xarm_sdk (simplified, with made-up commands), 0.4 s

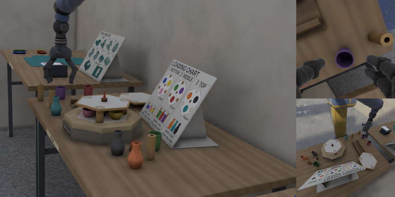R 577 128 104, 0 0 -100, -88 47 0, 85, tips 0 -54 176, 15 53 178, -15 53 178. Base. Camera 152 -1707 507, 44 86 -25, 90 -44 7
arm.set_servo_cartesian([577.1, 128.5, 103.9, 179.7, 0.1, -118.0])
arm.set_gripper_position(473)
arm.move_thumb(0.0, -54.5, 176.0)
arm.move_index(15.2, 52.8, 177.9)
arm.move_middle(-15.2, 52.5, 178.1)
base.move(0.0, 0.0, 0.0)

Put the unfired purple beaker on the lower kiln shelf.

arm.set_servo_cartesian([581.0, 126.6, 65.5, 179.7, 0.1, -118.0])
arm.set_gripper_position(283)
arm.move_thumb(0.0, -35.6, 176.1)
arm.move_index(15.2, 34.4, 178.0)
arm.move_middle(-15.2, 34.2, 178.1)
